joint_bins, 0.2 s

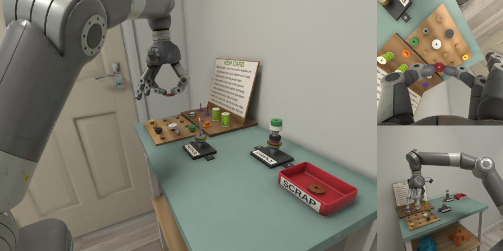R joints 1 32 59 66 -66 117 -123, 540 324 137, 1 0 -100, -71 71 0, 16, tips 0 -22 158, 30 105 171, 0 17 160, -30 104 172. Torso joints 488. Base. Camera 293 -341 300, 40 84 -38, 89 -46 -8

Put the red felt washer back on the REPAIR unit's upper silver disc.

159 115 136 148 142 118 119 1 128 129 128 128 125 130 128 127 127 128 125 129 129 128 128 128
